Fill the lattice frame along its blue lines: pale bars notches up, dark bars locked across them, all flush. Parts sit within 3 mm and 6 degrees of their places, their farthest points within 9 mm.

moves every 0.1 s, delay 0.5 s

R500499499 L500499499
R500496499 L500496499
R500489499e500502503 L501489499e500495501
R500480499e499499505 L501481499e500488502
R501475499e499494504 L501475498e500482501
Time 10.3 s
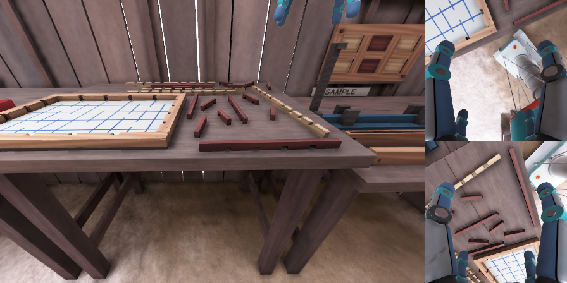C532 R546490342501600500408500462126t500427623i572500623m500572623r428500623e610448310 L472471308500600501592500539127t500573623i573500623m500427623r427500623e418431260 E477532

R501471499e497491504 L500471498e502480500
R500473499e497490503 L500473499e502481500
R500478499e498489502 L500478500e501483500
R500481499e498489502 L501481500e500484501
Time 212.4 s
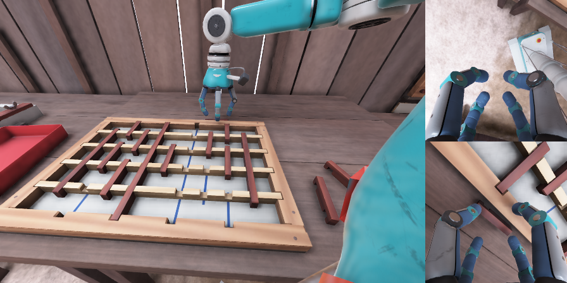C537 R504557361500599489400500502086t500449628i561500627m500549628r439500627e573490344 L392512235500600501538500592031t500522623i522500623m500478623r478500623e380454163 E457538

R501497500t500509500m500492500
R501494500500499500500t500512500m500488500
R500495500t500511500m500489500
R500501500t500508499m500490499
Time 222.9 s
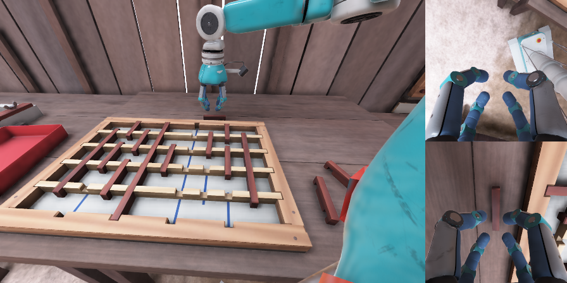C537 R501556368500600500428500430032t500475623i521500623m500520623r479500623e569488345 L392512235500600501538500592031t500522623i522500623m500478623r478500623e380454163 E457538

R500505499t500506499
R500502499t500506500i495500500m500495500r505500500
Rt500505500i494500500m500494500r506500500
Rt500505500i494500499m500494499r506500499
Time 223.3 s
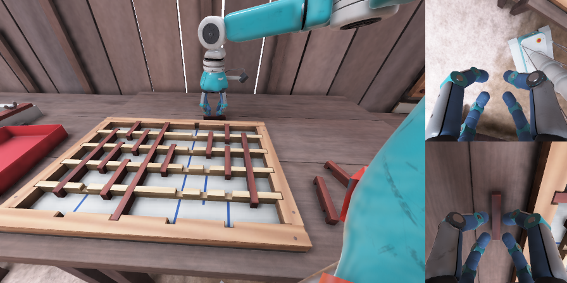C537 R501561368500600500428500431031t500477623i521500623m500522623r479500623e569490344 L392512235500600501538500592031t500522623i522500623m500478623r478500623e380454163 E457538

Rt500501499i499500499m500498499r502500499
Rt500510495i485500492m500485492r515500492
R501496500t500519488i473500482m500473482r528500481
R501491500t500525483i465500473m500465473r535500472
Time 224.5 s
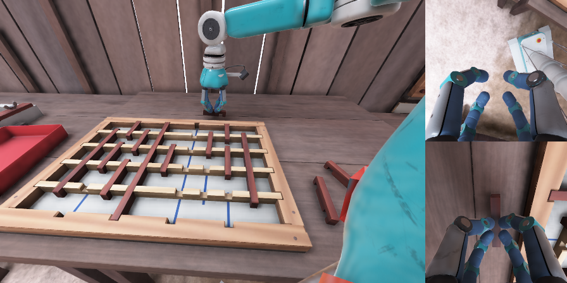C537 R501555368500600500429500430013t500488622i513500622m500514622r486500623e569488345 L392512235500600501538500592031t500522623i522500623m500478623r478500623e380454163 E457538

R465499453500475499500
R465499453500475500500e464504498
R465499452500474500500
R465499453500474500500
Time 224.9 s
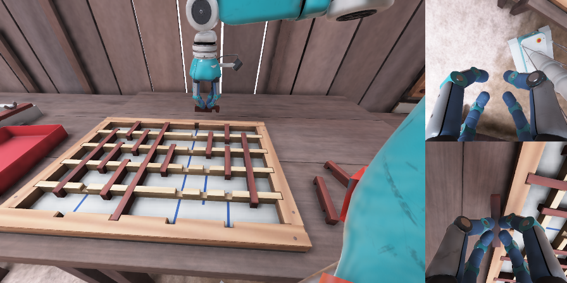C537 R494550359500600500442500418013t500488622i513500622m500514622r486500623e566487345 L392512235500600501538500592031t500522623i522500623m500478623r478500623e380454163 E457538

R464499453500475500500
R464498453500475500500
R465499453500475500500
R465499453499475500500
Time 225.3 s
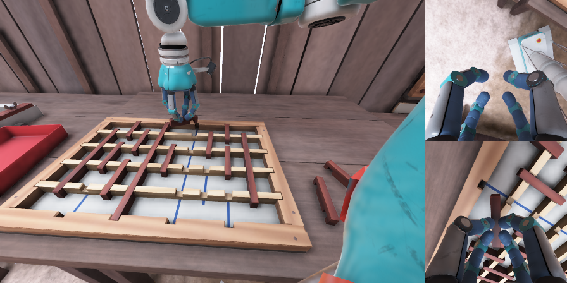C537 R479550339500600500476500403013t500488622i513500622m500514622r486500623e553490345 L392513235500600501538500592031t500522623i522500623m500478623r478500623e380454163 E457538

R465500453499475500500
R464502453500474500500
R467504456500476501500
R472504462500480501500
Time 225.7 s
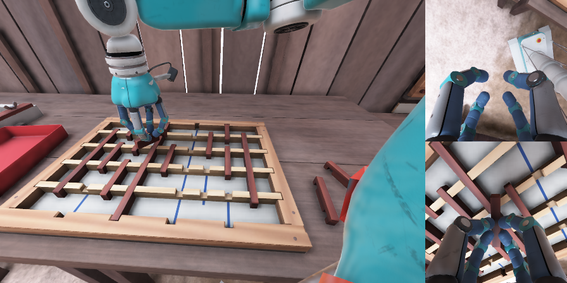C537 R463550318500600500514500401013t500488622i513500622m500514622r486500623e535492341 L392513235500600500538500592031t500522623i522500623m500478623r478500623e380454163 E457538

R479504472500485501500
R487503481500490500500
R493501489500494500500
hold
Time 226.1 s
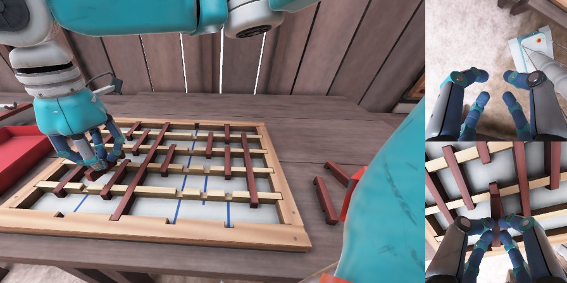C537 R448551298501600500549500413013t500488622i513500622m500514622r486500623e516493331 L392513235500600501538500592031t500522623i522500623m500478623r478500623e380454163 E457538

hold
hold
R501500501506502499500
R501502502511503498500
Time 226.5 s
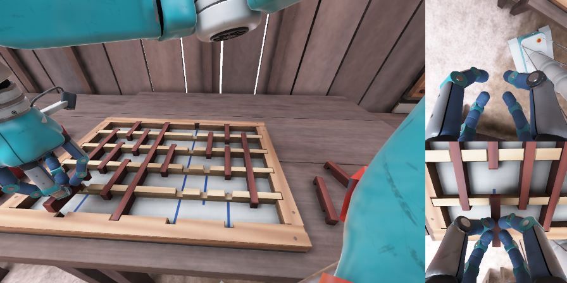C537 R440553288500600500566500425013t500488622i513500622m500514622r486500623e505493322 L392513235500600501538500592031t500522623i522500623m500478623r478500623e380454163 E457538

R500502503505502498500
R501502503497501499500
R502504502495500500500
R501506500
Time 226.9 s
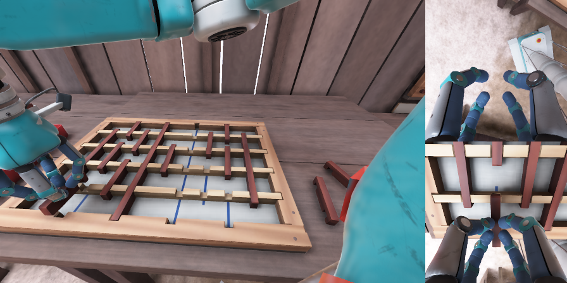C537 R440553287500600501567500425013t500488622i513500622m500514622r486500623e504493321 L392513235500600501538500592031t500522623i522500623m500478623r478500623e380454163 E457538

R500507499
R500508499501500500500
R501508499503500500500
R501509498504500500500
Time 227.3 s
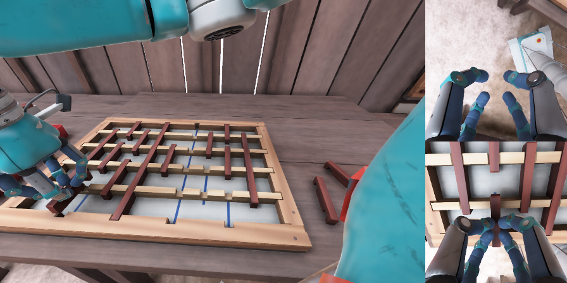C537 R440555289503600505565502424013t500488622i513500622m500514622r486500623e502493320 L392513235500600501538500592031t500522623i522500623m500478623r478500623e380454163 E457538

R500512498505500500500
R501514499504500500500
R501512500
R501511500
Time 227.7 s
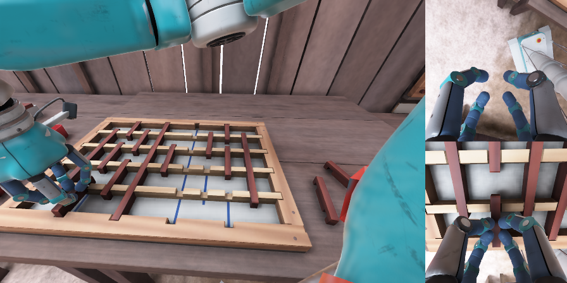C537 R440559288502600505565503424013t500488622i513500622m500514622r486500623e503495319 L392513235500600501538500592031t500522623i522500623m500478623r478500623e380454163 E457538

R501511500500501499500
hold
hold
R501505500t500521485i469500475m500468474r533500474
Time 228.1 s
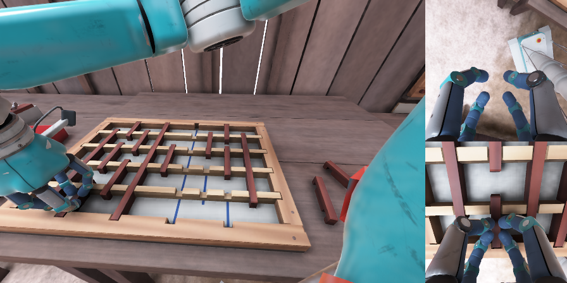C537 R439561289502599511565507424013t500488621i514500622m500514622r486500622e501496317 L392513235500600501538500592031t500522623i522500623m500478623r478500623e379454163 E457538

R501501500t500515490i476500483m500475482r525500482
R501500500t500502498i492500495m500492495r508500495
R502500500500500500500t500492501i506500500m500505500r494500500
Rt500491502i508500501m500507501r492500501
Rt500490503i510500502m500508502r492500501
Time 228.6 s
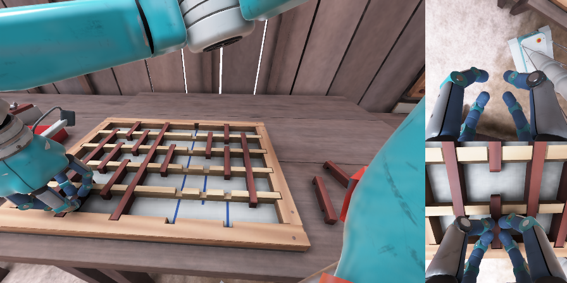C537 R439561288502599511565507424013t500488621i514500622m500514622r486500622e501496317 L392513235500600501538500592031t500522623i522500623m500478623r478500623e379454163 E457538

Ri506500502m500507502r493500502
Ri502500501m500502501r498500501
R500498500t500495502
R500496500
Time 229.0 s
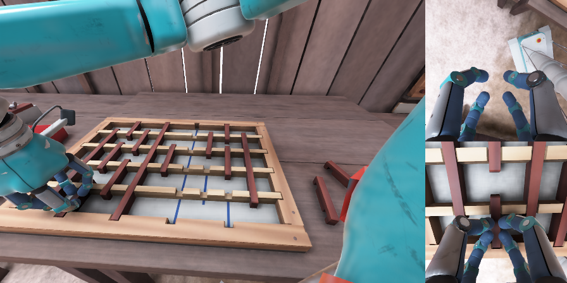C537 R440561288503599511565507424014t500487621i513500621m500514622r485500622e501496317 L392513235500600501538500592031t500522623i522500623m500478623r478500623e380454163 E457538

R500492500t500495501m500502500r499500500
R500484500t500495501m500501500
R501476500t500495501i502500500m500502500r499500500
R501468500t500500499m500501500r499500500
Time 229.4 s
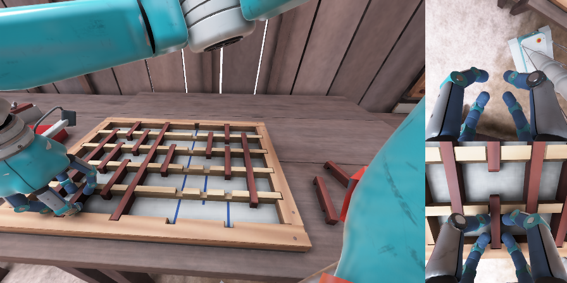C537 R440561288503599511565507424026t500481622i520500623m500520623r479500623e502496317 L392513235500600501538500592031t500522623i522500623m500478623r478500623e380454163 E457538

R501464499t500502499
R500467499
R500474499
R500485499t500501500
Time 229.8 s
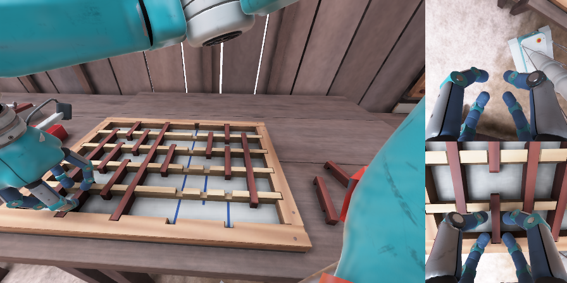C537 R440557288503599511565507424033t500476624i521500623m500522623r478500623e501494318 L392513235500600501538500592031t500522623i522500623m500478623r478500623e380454163 E457538

hold
R501499500
hold
B500500499
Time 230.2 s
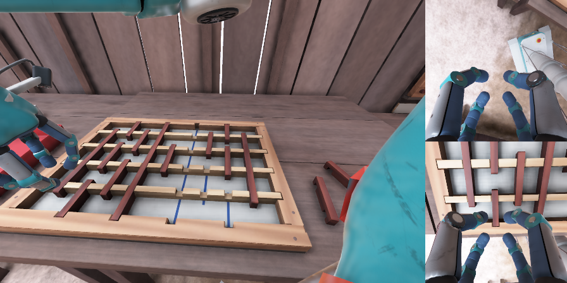C537 R440542288503599511565507424032t500477623i523500623m500522623r478500623e501486320 L392513235500600501538500592031t500522623i522500623m500478623r478500623e380454163 E457538

B500500492
B500500480
L501499500 B500500466
B500499453
R501499500 L501499501 B500497444
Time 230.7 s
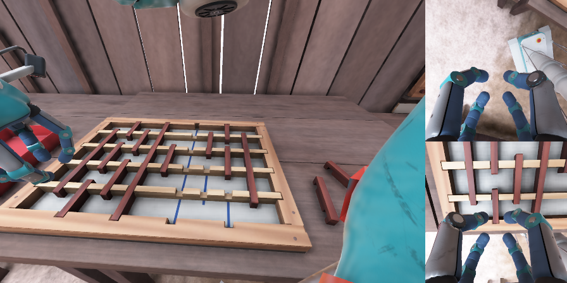C537 R440541288503599511565507424032t500477623i523500623m500522623r478500623e501486321 L392513235500600501538500592031t500522623i522500623m500478623r478500623e380454163 E457538

B500496435
R501499501 L500499501 B500494429
B500492425
B500489426
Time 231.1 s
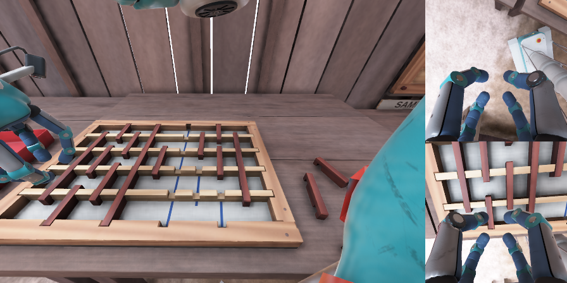C537 R440541288503599511565507424032t500477623i523500623m500522623r478500623e499486321 L392513235500600501538499592031t500522623i522500623m500478623r478500623e381454161 E457538

L500499501 B500487429
R500499500 B499484435
B498482442
B498479449
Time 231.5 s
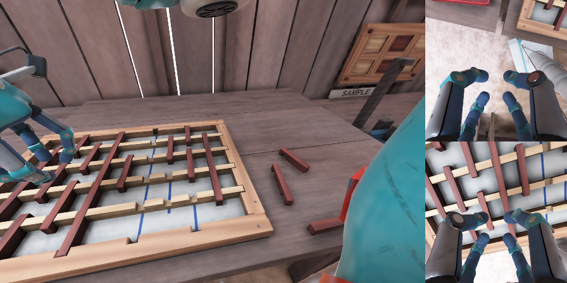C537 R440541289503599511565507424032t500477623i523500623m500522623r478500623e501486321 L392513236500600501538499592031t500522623i522500623m500478623r478500623e380454163 E457538

B498477457
L500499500 B497475470
B497474482
B495473490
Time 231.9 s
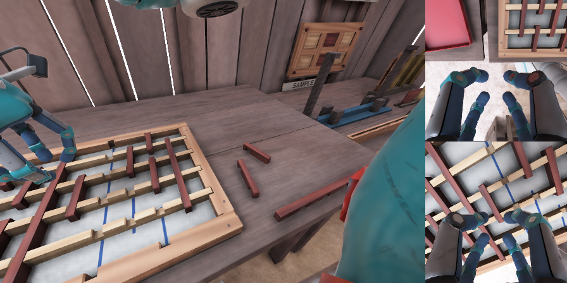C537 R440541289503599511565507424032t500477623i523500623m500522623r478500623e501486321 L392513236500600500538500592031t500522623i522500623m500478623r478500623e380454163 E457538

R501498498 B486472498
B471472495
R502497496 B457476477
B446478474
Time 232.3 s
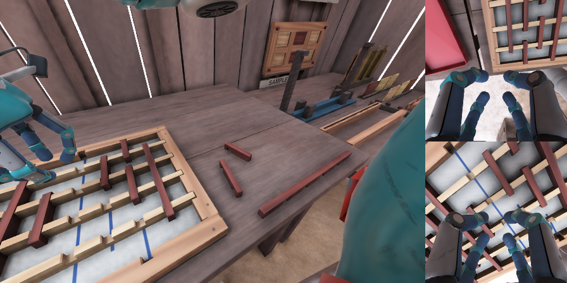C537 R440542289503599511565506424032t500477623i523500623m500522623r478500623e501486320 L392513235500600500538500592031t500522623i522500623m500478623r478500623e380454162 E457538

B439479474
B437480474
B438481474
B444482474
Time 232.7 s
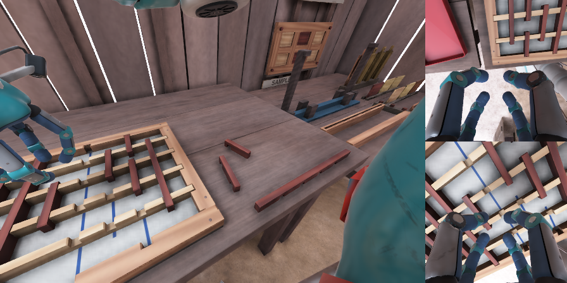C537 R440541288503599511565506424032t500477623i523500623m500522623r478500623e501486321 L392513235500600501538500592031t500522623i522500623m500478623r478500623e380454163 E457538

B454483474
B467483474
B482483475
B492483483
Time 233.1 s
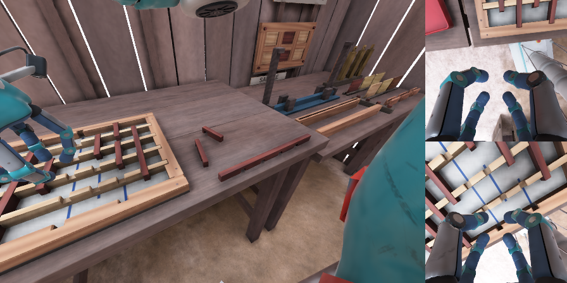C537 R440541289503599511565507424032t500477623i523500623m500522623r478500623e499486323 L392513235500600501538500592031t500522623i522500623m500478623r478500623e378454165 E457538

B496483509
R499499498 L499499498 B496483537
L501498493 B496484556
B496486562
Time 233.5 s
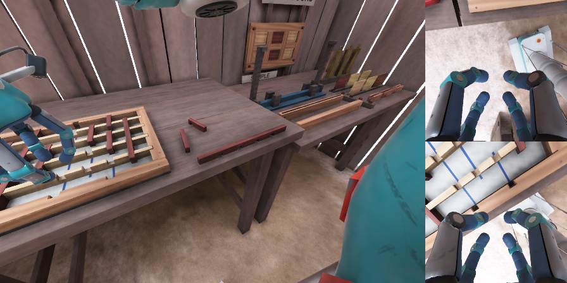C537 R440541288503599511565507424032t500477623i523500623m500522623r478500623e500486322 L392512235500600501538499592031t500522623i522500623m500478623r478500623e379454164 E457538

L500499501 B497488565
R498500501 B498489568
B498491562
R501498499 B497494545
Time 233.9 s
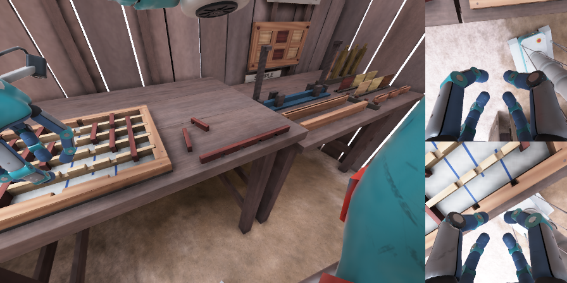C537 R440542288503599511565506424032t500477623i523500623m500522623r478500623e503486321 L392513235500600500538500592031t500522623i522500623m500478623r478500623e378454166 E457538

B497496528
B498498512
R501499501 L501499501
hold
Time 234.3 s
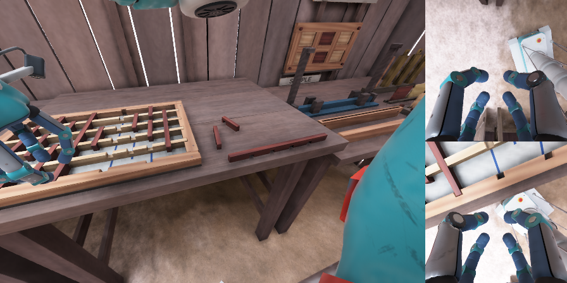C537 R440541288503599511565507424032t500477623i523500623m500522623r478500623e500486321 L392513235500600501538499592031t500522623i522500623m500478623r478500623e380454163 E457538

hold
hold
hold
hold
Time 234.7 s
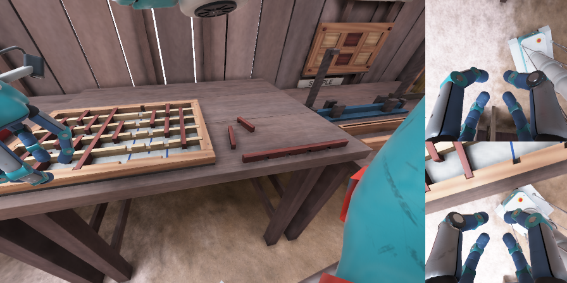C537 R440541288503599511565507424032t500477623i523500623m500522623r478500623e501486320 L392513235500600501538500592031t500522623i522500623m500478623r478500623e380454162 E457538

R502500500 B500500500
R507505504
R515511510
R528511518499499500500
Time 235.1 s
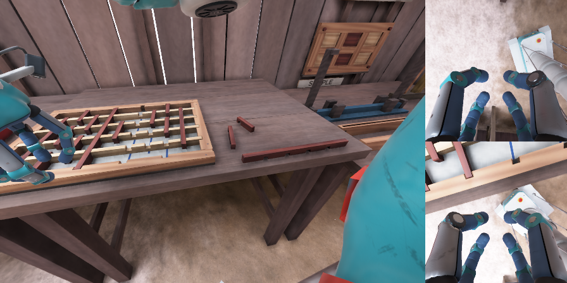C537 R440541288503599511565507424032t500477623i523500623m500522623r478500623e501486321 L392513235500600501538500592031t500522623i522500623m500478623r478500623e380454163 E457538

R538507526498498500500
R546503531498498501500
R549500533498498501500
R551499535498498500500
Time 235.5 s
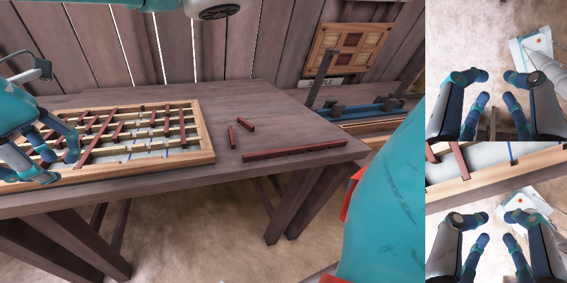C537 R443544290503599511565507424032t500477623i523500623m500522623r478500623e504487323 L392513235500600501538500592031t500522623i522500623m500478623r478500623e380454163 E457538

R551499535498498500500
R551499535498498500500
R551499534497498500500
R551500534498498500500
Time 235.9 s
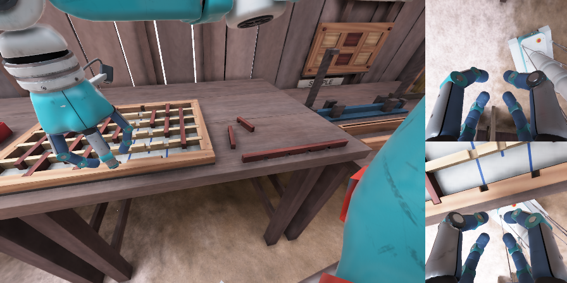C537 R458546301501600509566506425032t500477623i523500623m500522623r478500623e517489333 L392513235500600501538500592031t500522623i522500623m500478623r478500623e380454163 E457538

R550501535498498500500
R550507535498498500500
R549514534498498500500
R544518530498498500500
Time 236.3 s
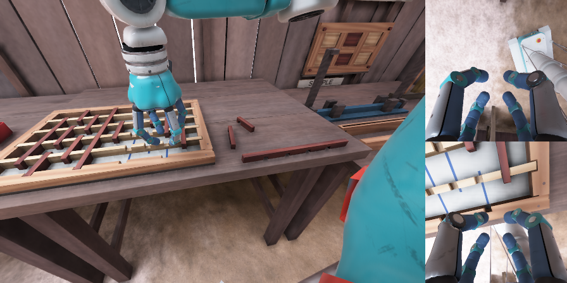C537 R479547317501600505569504427032t500477623i523500623m500522623r478500623e542487344 L392513235500600501538500592031t500522623i522500623m500478623r478500623e380454163 E457538

R536519525
R525516518
R515511511500499500500
R507505505
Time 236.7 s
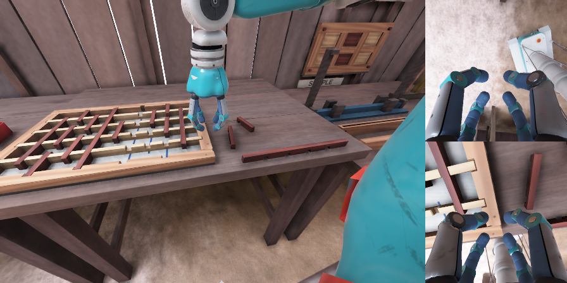C537 R503550333500600502571501430032t500477623i523500623m500522623r478500623e574481345 L392513235500600501538500592031t500522623i522500623m500478623r478500623e380454163 E457538

hold
R501499499
hold
hold
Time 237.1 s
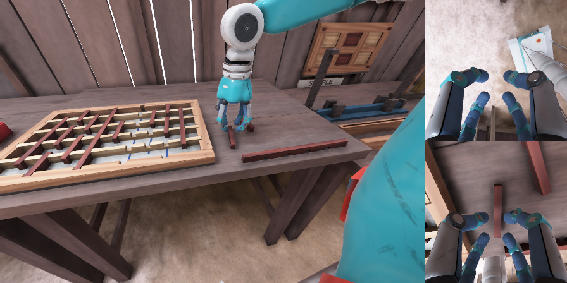C537 R514557341500600500572500430032t500477623i523500623m500522623r478500623e583479343 L392513235500600501538500592031t500522623i522500623m500478623r478500623e380454163 E457538

R499497499500501500500
R497497499
R497502499500501500500
R498509500
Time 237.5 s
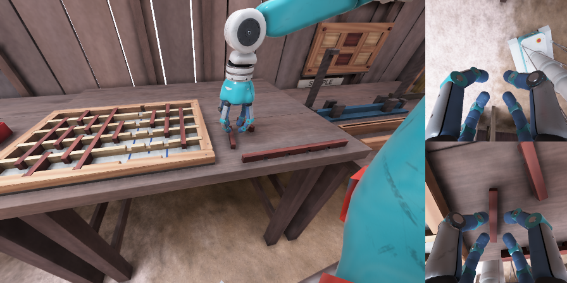C537 R515558342500600500572500431032t500477623i523500623m500522623r478500623e584479343 L392513235500600501538500592031t500522623i522500623m500478623r478500623e380454163 E457538

R500512500
R501511499t500504500i495500500m500495500r505500500
R500507499t500505500m500494500
R500504500t500505500i495500500r506500500
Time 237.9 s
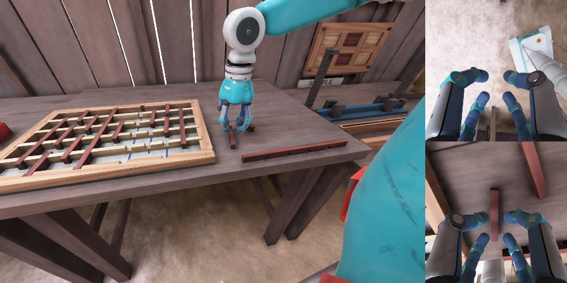C537 R515558342500600500572500430032t500477623i523500623m500522623r478500623e584479343 L392513235500600501538500592031t500522623i522500623m500478623r478500623e380454163 E457538

R500501500t500505500i494500500m500494500r506500500
Rt500505500i494500500m500494500r506500500
Rt500505500i494500500m500499500r501500500
Rt500505497i491500495m500490495r509500495
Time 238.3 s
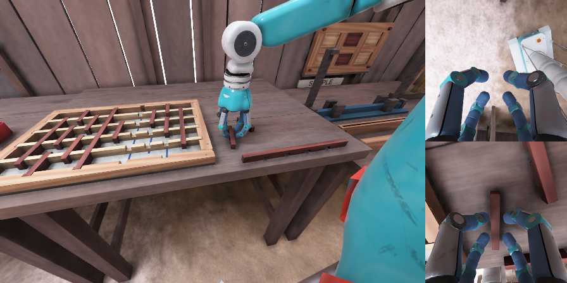C537 R514563342500600500571500430026t500480623i520500623m500520624r480500624e582483343 L392513235500600501538500592031t500522623i522500623m500478623r478500623e380454163 E457538

Rt500515491i477500485m500476485r523500485
R501494499t500523484i467500474m500466474r534500474
R501488499t500524483i467500473m500466472r534500473
R500481500t500523484m500467473
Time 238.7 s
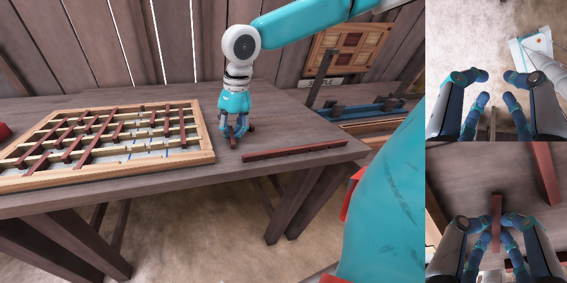C537 R514564342500600500571500430019t500484624i517500624m500516624r484500624e582483343 L392513235500600501538500592031t500522623i522500623m500478623r478500623e380454163 E457538

R499476500
R494476499500499500500t500522485
R486479497
R472485495499497500500
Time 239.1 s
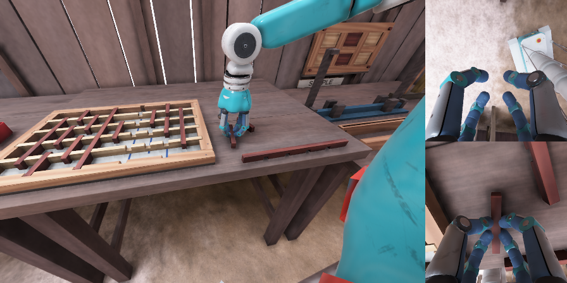C537 R514562342500600500571500430014t500487622i514500622m500514623r486500622e583482343 L392513235500600501538500592031t500522623i522500623m500478623r478500623e380454163 E457538

R461490495499496500500
R454494494500495500500
R450497494501495500500
R449499493500495500500
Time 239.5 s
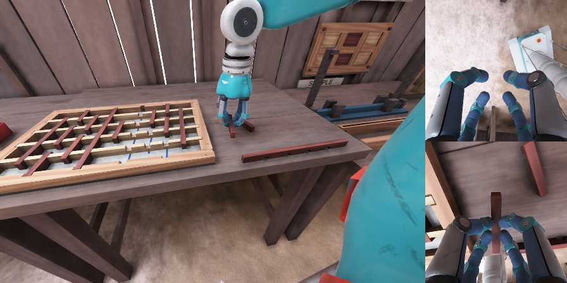C537 R512553342500600500572500431014t500487622i514500622m500514623r486500622e583478343 L392513235500600501538500592031t500522623i522500623m500478623r478500623e380454163 E457538

R449500493500495500500e448508498
R449501493500495501500e450506495
R449502493501495501500
R456504494501496501500
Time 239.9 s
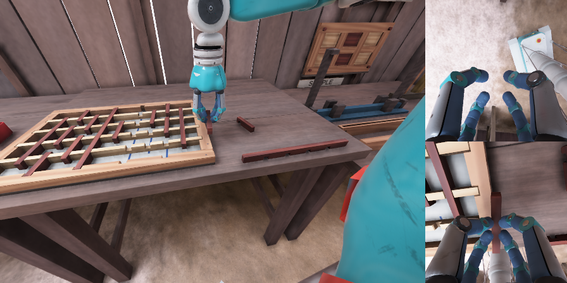C537 R495550339500600500576500435014t500487622i514500622m500514623r486500622e570481346 L392513235500600501538500592031t500522623i522500623m500478623r478500623e380454163 E457538

R464504495500497500500
R475503497500497500500
R485502498
R494500499
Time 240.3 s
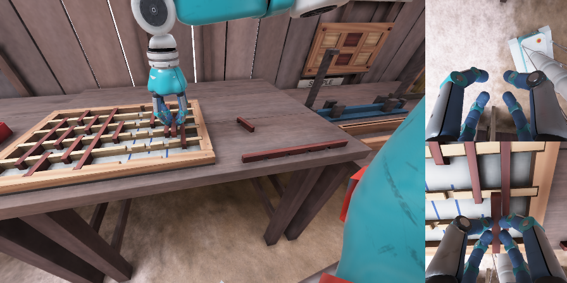C537 R473551337500600499581499441014t500487622i514500622m500514623r486500622e548485345 L392513235500600501538500592031t500522623i522500623m500478623r478500623e380454163 E457538

R499499499
hold
hold
R499505499
